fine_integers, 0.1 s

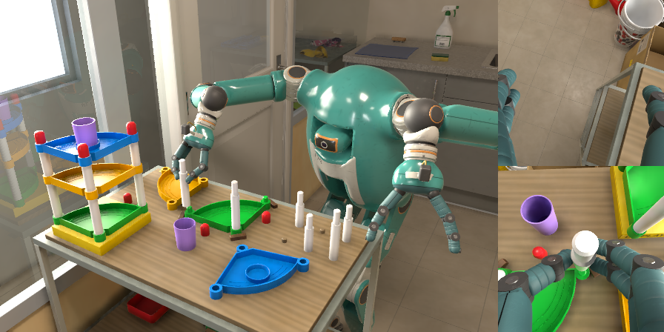R 637 -95 156, 60 17 -78, 31 -95 4, 13, tips 0 -15 145, 12 14 146, -12 16 146. L 538 538 240, 46 33 -82, 57 -82 0, 126, tips 0 75 145, 12 -74 147, -12 -74 147. Base. Camera 1225 903 759, -57 -69 -45, -77 64 -2
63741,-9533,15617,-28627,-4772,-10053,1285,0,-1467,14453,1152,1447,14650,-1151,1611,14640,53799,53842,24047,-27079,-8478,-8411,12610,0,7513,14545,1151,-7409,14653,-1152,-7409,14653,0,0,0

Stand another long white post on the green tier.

62911,-9717,15319,-28686,-4841,-10166,60,0,1907,12300,1151,-1291,13214,-1152,-1256,13187,53808,53864,24031,-27077,-8481,-8407,12610,0,7515,14544,1152,-7410,14652,-1152,-7410,14652,4,-14,1
